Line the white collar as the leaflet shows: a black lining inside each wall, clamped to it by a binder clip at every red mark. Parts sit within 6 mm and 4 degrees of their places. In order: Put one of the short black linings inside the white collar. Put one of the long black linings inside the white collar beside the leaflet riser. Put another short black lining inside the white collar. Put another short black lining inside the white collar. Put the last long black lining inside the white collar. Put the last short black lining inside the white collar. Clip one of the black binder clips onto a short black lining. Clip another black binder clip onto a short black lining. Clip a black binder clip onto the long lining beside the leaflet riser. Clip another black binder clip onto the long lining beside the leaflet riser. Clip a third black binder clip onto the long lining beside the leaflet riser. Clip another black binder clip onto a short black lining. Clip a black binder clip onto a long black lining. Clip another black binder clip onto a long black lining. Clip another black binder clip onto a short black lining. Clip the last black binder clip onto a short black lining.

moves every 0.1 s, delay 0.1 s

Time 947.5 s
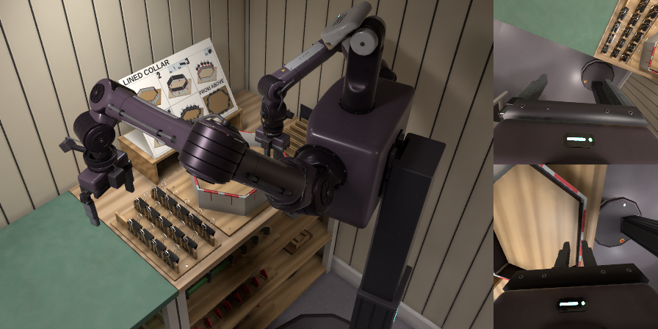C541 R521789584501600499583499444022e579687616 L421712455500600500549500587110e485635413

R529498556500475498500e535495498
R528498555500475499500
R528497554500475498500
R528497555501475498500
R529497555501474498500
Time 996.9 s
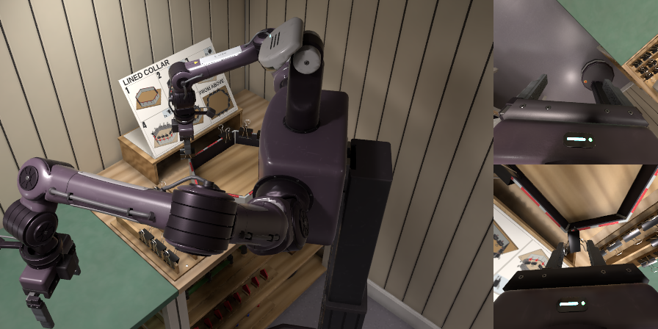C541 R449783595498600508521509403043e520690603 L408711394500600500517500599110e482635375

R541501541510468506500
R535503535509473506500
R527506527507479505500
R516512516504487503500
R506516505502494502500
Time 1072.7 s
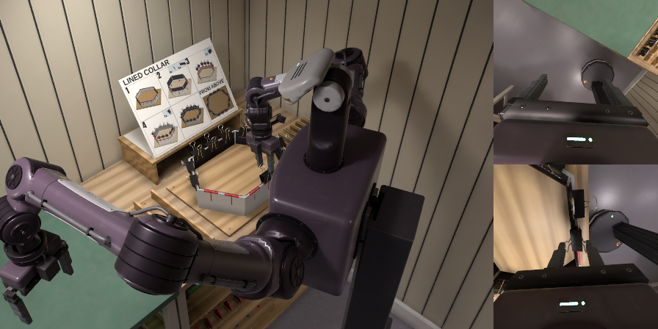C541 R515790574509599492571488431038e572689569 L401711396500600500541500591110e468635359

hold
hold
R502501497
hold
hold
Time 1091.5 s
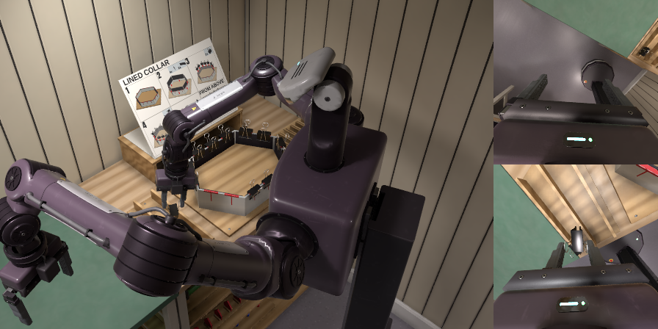C541 R443782524486599497598514515043e514689558 L401712395500600500541500591110e468634359

R537501531499544490500e515503509
R537501529497544490500e516494509
R537502528496543490500e516489508
R536501528494543492500e521490510 Le497501503
R535501528493544493500e528494511
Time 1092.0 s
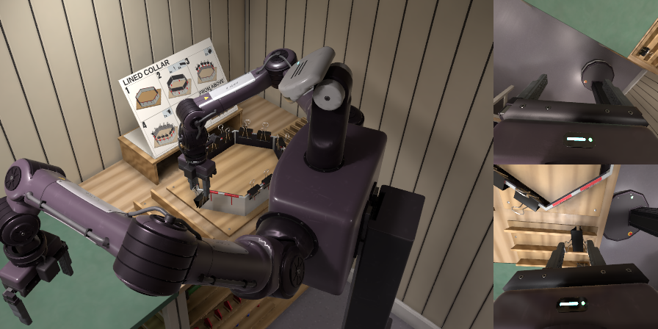C541 R463783541504600497577495437043e524687564 L401712395500600500541500591110e468634359

R534500527492543494500e534502512
R533500527491543496500e541506511
R532501526490543497500
R530503524491540499500
R525506522492535500500
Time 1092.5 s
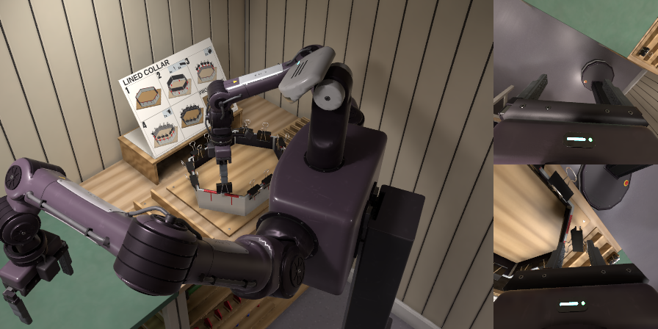C541 R481783556501597476505476403043e547687570 L401711395500600500541500591110e468634359

R516512514495523500500
R507517505498510500500
R502512501500503500500
hold
hold
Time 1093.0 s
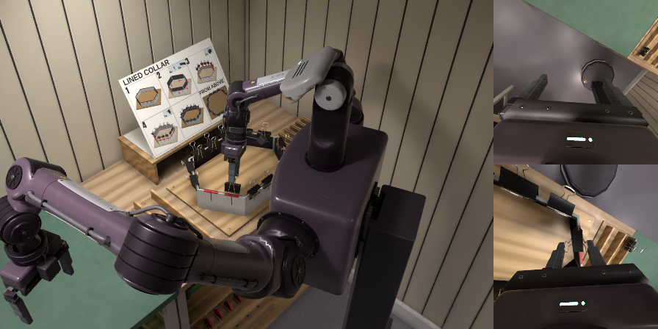C541 R487790561493595471476470408043e559691571 L401712396500600500541500591110e468635359

hold
hold
hold
R500502499502500500500
R500504498503500500500
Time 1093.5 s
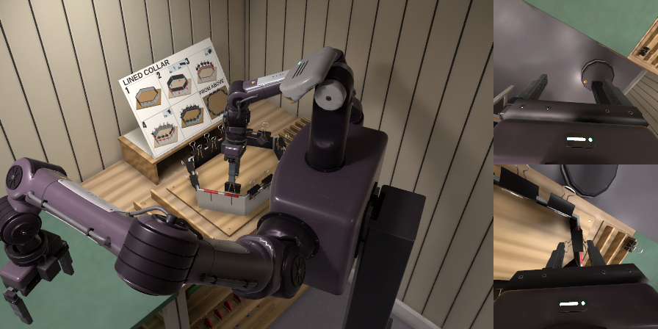C541 R487790561493596471476470407043e559691571 L401711395500600500541500591110e468634359

R500503496502500499500
R500500494502500499500
R499498492505500499500
R499497490509500499500
R498498487513500497500
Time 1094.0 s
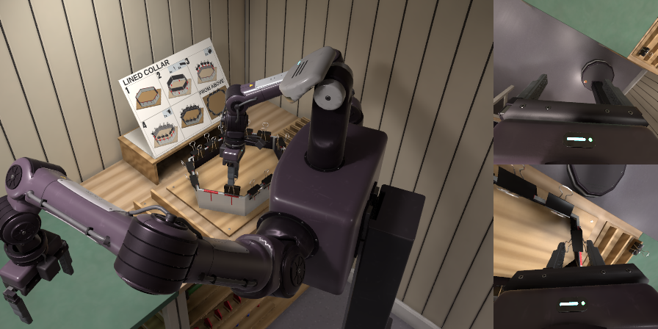C541 R487791559495598480476479405041e558691571 L401711396500600500541500591110e468634359

R498498485514500496500
R498498489508500498500
hold
R500500496
hold
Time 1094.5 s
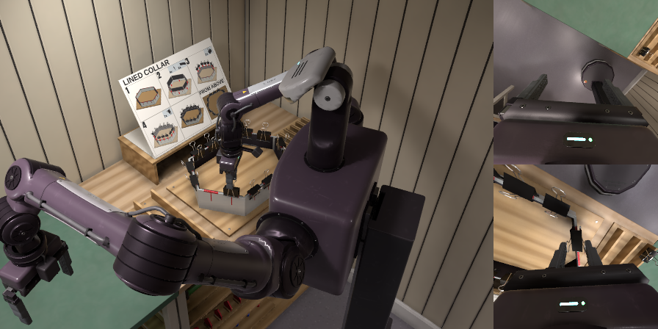C541 R486790556500600497475497403035e552690571 L401712395500600500541500591110e468635359

hold
R499504491507500498500
R498508487517500496500
R498512487521500495500
R498514489519500495500e449505487
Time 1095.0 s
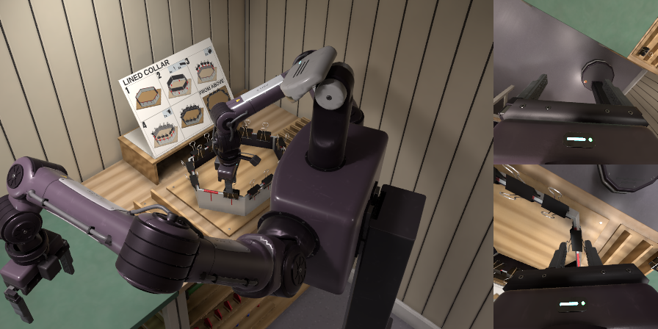C541 R485792553504599515476515404035e545691570 L401711396500600500541500591110e468634359

R498510490512500497500e460500488
R498503490504500500525e479496493
R499501491
R500500492498500501500
hold
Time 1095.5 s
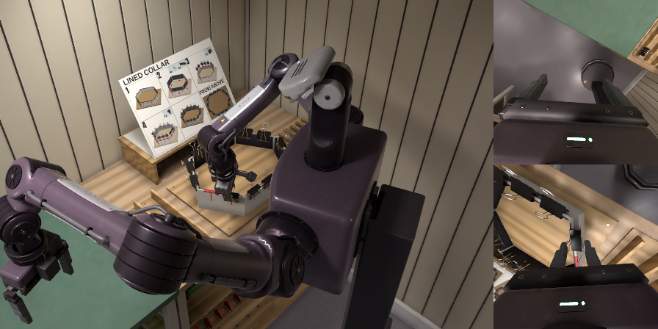C541 R484796551508594533477534409032e528692566 L401711396500600500541500591110e468634359

hold
hold
hold
R501499500
R501496501
